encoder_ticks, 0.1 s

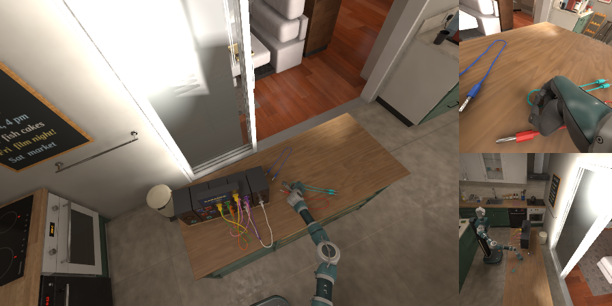R joints 71 44 -84 44 -134 46 -81, 742 -483 849, 40 13 -91, 33 -95 1, 0, tips 18 38 106, 19 51 108, 7 45 63, -10 42 56, -22 42 51. Torso joints 686. Base. Camera 308 -83 2213, 53 -7 -84, -34 -93 -14
2856,2551,1094,2545,528,2577,1126,0,18,38,106,19,51,108,7,45,63,-10,42,56,-22,42,51,686,0,0,2048

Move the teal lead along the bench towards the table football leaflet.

2872,2562,1096,2566,531,2599,1118,0,18,42,104,20,47,105,7,44,63,-11,43,56,-21,42,51,686,0,0,2048
